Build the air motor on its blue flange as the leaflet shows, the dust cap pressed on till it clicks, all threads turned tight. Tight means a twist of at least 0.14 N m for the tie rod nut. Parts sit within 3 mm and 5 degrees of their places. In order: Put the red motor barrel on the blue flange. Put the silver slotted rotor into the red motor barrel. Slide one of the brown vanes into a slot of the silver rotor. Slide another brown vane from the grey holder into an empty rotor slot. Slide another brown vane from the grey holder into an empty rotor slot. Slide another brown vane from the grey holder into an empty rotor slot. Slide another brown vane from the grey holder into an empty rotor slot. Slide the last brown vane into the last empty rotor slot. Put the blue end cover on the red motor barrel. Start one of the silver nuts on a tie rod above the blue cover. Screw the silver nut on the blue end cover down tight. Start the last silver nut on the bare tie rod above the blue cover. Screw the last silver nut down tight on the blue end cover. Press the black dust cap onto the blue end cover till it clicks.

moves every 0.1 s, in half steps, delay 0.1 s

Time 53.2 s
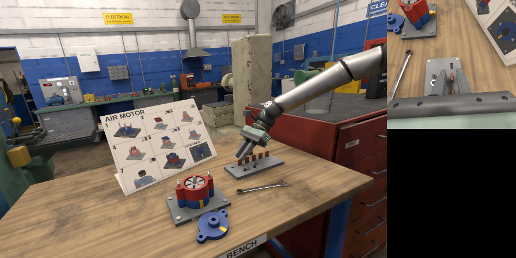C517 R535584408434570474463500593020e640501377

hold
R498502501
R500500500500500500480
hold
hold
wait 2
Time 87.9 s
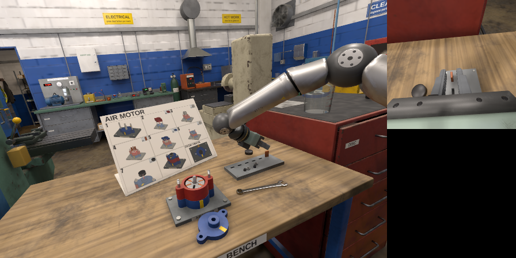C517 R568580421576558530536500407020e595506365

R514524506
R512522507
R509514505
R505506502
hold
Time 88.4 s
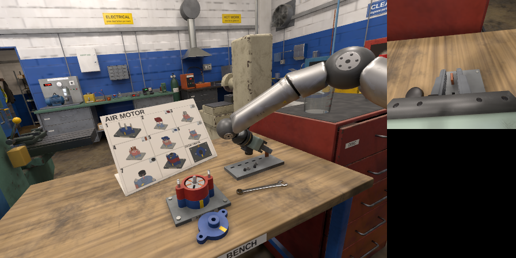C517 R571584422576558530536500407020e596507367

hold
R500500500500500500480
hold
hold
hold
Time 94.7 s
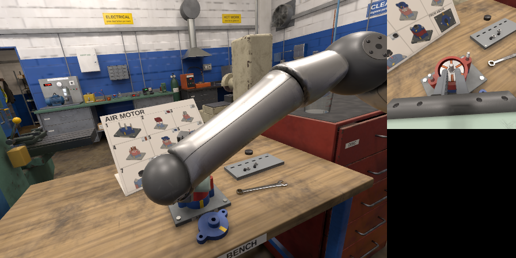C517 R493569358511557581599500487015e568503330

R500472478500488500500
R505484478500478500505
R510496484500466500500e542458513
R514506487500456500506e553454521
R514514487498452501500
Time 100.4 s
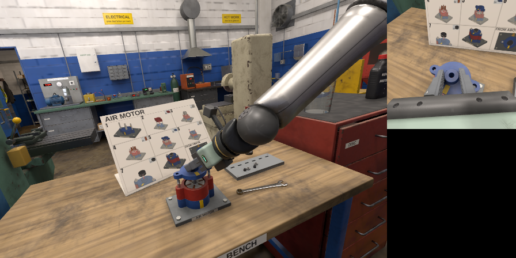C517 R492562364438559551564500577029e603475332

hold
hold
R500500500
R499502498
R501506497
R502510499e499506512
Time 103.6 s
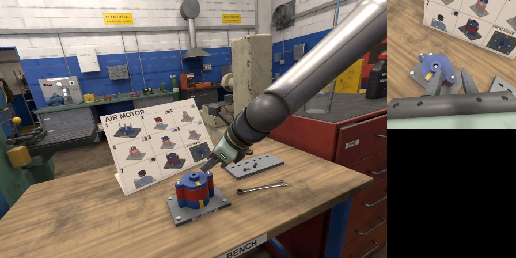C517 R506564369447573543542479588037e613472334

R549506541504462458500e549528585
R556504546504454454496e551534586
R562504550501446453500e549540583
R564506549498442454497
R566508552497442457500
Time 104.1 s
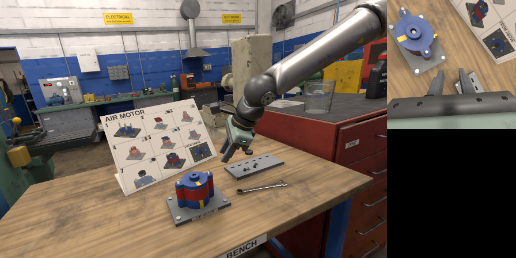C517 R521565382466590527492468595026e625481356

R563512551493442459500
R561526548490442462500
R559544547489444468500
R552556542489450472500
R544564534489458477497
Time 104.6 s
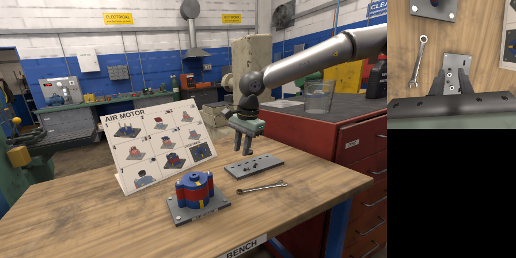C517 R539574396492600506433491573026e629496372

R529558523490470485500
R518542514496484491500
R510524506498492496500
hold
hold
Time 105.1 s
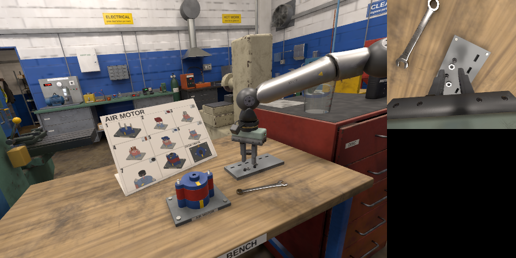C517 R544584400500600500421500562023e629504377

hold
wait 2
R498508501
R498516501
R498524501
R500526500
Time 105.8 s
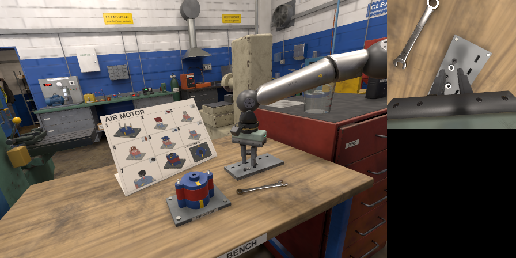C517 R544587400500600500422500562023e628505378

R500520500
R498512501500498500500
R500506500
R500502500500500500477
hold
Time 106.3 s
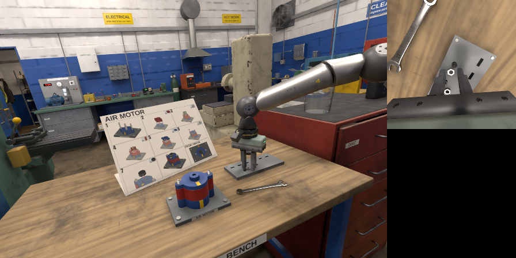C517 R544590400500600500421500562021e628506379

hold
hold
hold
R499490498
R496478497500498500500
R488458493500490500500
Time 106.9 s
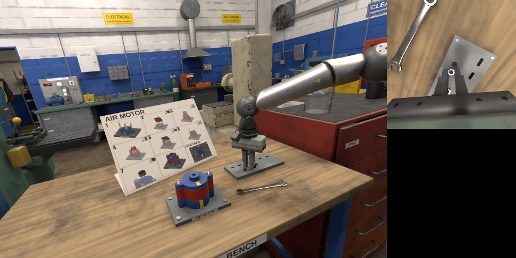C517 R543588400500600500421500561012e628505378

R475442485500482500500
R464430476502472499500
R454426469502464499500
R444434463499454498500
R433448459499448498500
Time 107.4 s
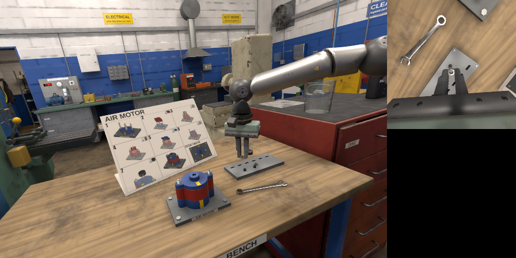C517 R534572394500600501408500540012e620502374

R423470453500442500500
R417486445500436500500
R413496445500432500500
R410500444500430500500
R410500444501432502500
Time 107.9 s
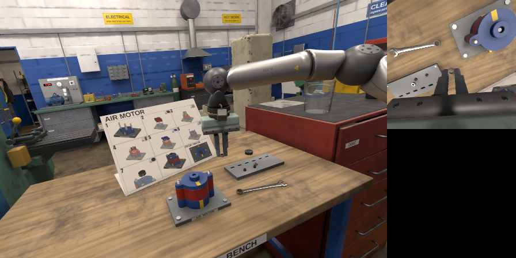C517 R509565378501600500403501474012e599509370

R412500443501432502500
R412500443500430500500
R414500447500432500500
R426504454500442500500
R444508463501456502500
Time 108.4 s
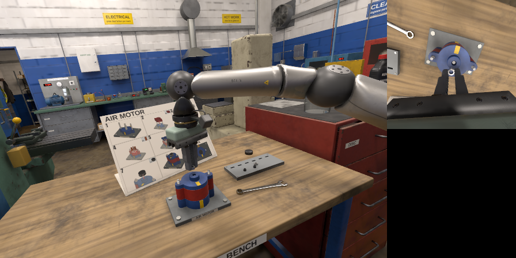C517 R486566363501600500437500422012e575519357

R464512477501472502500
R482512491500486500500
R495506498
hold
R500500500
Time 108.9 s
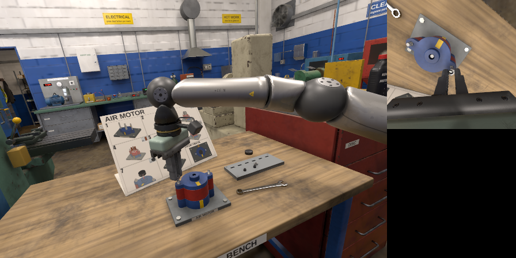C517 R481568360500600500448500414012e570522353

hold
hold
hold
R502502499
R502506499
R501510502
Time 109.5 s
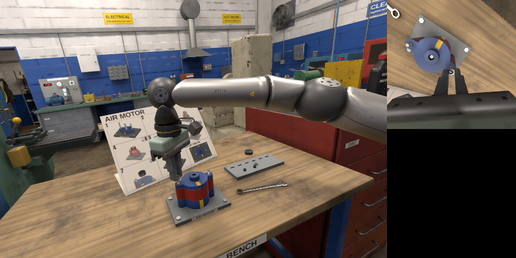C517 R481569360500600500448500415012e571522353

R500512500
R500512500
R500508500
hold
hold
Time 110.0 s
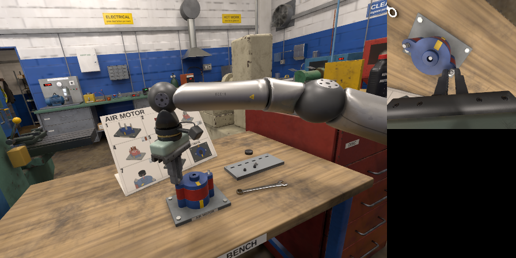C517 R481571360500600500448500415012e571523354

R501502502500550500500
R504502503500598500500
R504502503500614500500
R504502503500616500500
R504502500500618500500
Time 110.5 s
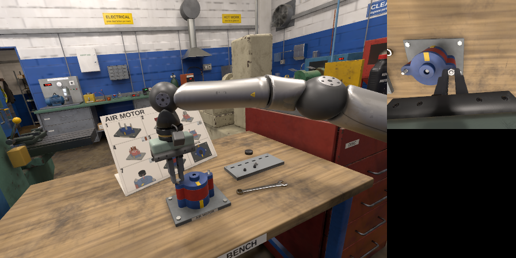C517 R482571360500600500401500490012e572520354

R504502500500618500500
R504502498500616500500
R504502498502616499500
R501502497500618500500
R501502497500618500500
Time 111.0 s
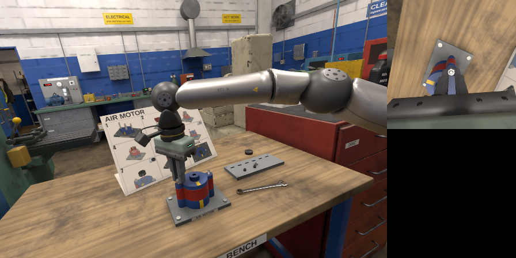C517 R483571360500600500447500585012e573516353

R501502497502616499500
R498502496502616499500
R498502496500618500500
R496502497501618502500
R496502497502616499500
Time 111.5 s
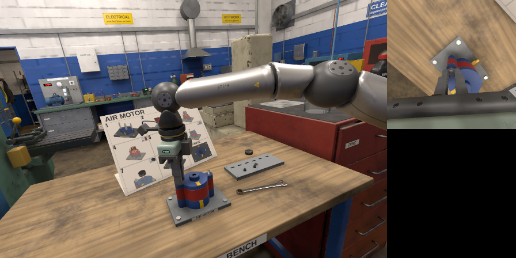C517 R483571359500600500544500590012e573512350

R497502499500616500500
R496502500500618500500
R496502500502618499500
R496502502502618499500e495496489
R495502503500616500500
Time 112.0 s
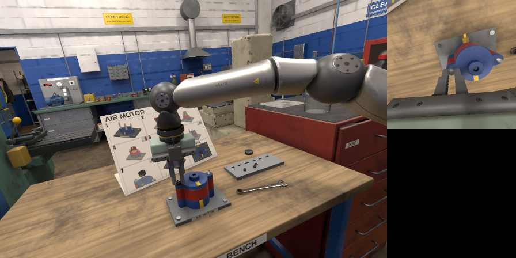C517 R482571358500600500600500500012e572510346

R495502504500616500500
R495502504502618499500e494502492
R498502505502618499500
R498502505500610500500
R500502504500568500500
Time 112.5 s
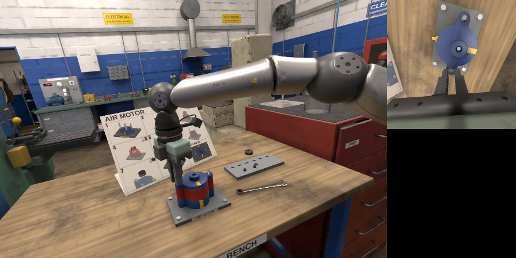C517 R481571359500600500546500411012e571509343

hold
R501502502
hold
R501502502500500500510
R501502502500500500509
hold
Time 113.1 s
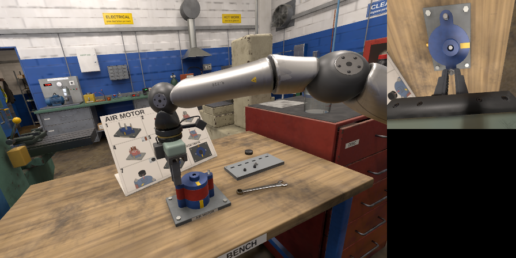C517 R481571359500600500536500407022e571509343

hold
R499500498500490500500
R503500501500448500500
R508500503500406500500
R506500504500388500500
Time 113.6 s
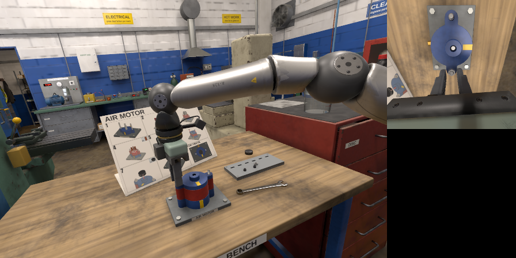C517 R482571359500600500568500427021e572509345

R502500499502382499500
R499500498502382499500
R500498500500382500500
R501500502500382500500
R500500500500382500500
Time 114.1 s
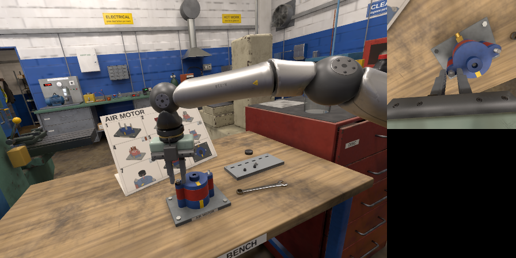C517 R482571359500600500598500519021e572512348

R500500500500384500500
R500500500500382500500
R500500500500382500500
R500500500500384500500
R500500500500382500500
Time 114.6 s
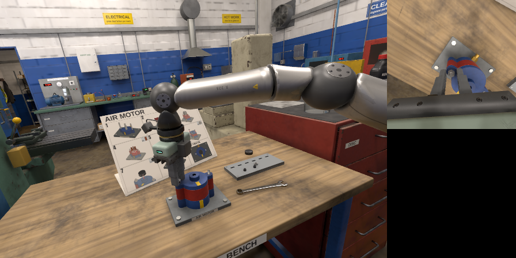C517 R482571360500600500515500599021e573515352

R500500500500382500500
R500500500500382500500
R500500500500382500500
R500500500499384498500
R500500500500384500500
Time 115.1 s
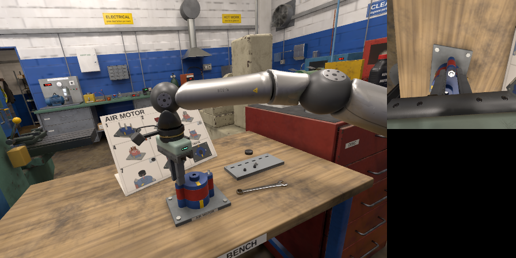C517 R482571359500600500424500565021e572519354

R499500498500382500500
R501500502502382499500
R498502501500382500500
R500500500500384500500
R500500500500400500500
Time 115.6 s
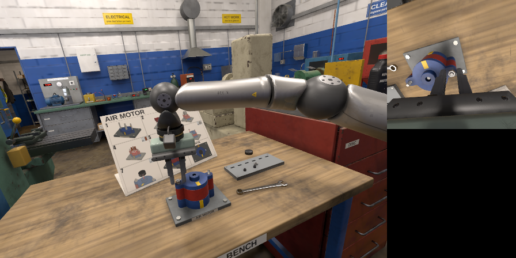C517 R482571360500600500408500460021e572522355

R499500498500420500479
R500500500500454500500
R502500499500484500500
hold
R500500500501508497500
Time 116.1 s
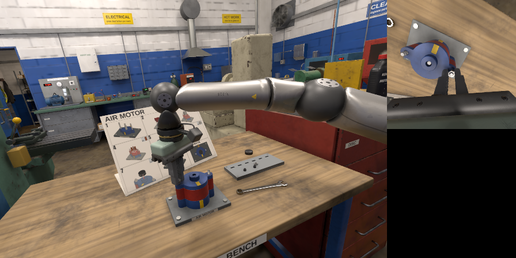C517 R482571359499600500438500421012e572523356

R500500500499550498500
R500500500500592500500
R500500500500610500500e502496499
R500500500500614500500
R500500500500616500500
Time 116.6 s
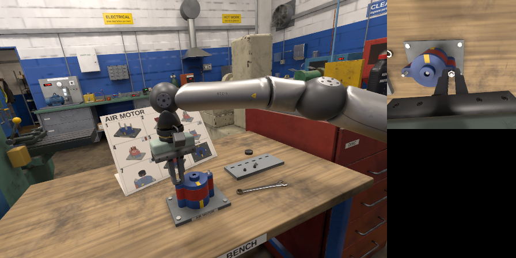C517 R482571359500600500402500478012e572521355

R500500500500616500500
R500500500500614500500
R500500500500614500500
R500500500500614500500
R500500500500614500500
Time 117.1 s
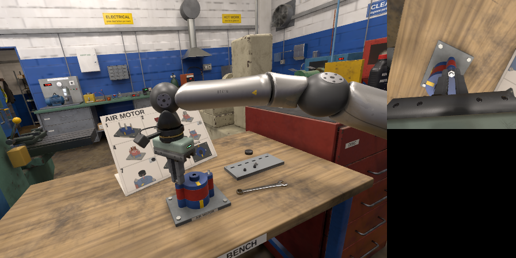C517 R482571359500600500436500577012e572518353

R500500500502614499500
R500500500500616500500
R500500500500616500500
R498500501500614500500
R498500501500614500500
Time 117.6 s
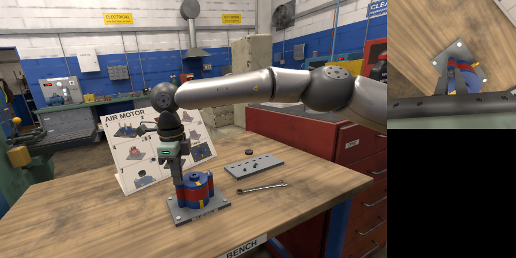C517 R482571359500600500549500587012e572515351

R499500503502614499500
R499500503502614499500
R501500502500614500500
R501500502500616500500
R501500502502616499500
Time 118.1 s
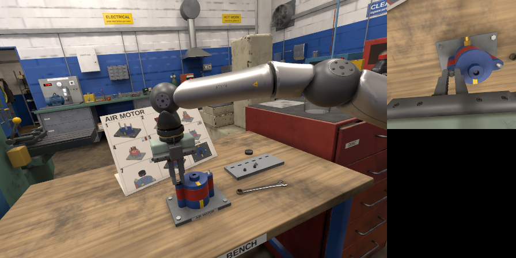C517 R482571359500600500600500508012e572511348

R501500502502614499500
R501500502500614500500
R501500502500614500500
R501500502500606500500
R501500502500566500500
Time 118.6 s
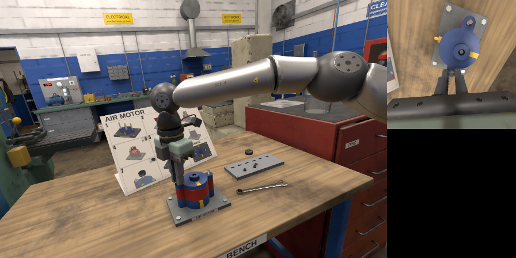C517 R482571359499600500554500416012e572508344

R501500502499524498500
hold
hold
R501500502502498499510
R501500502502498499509
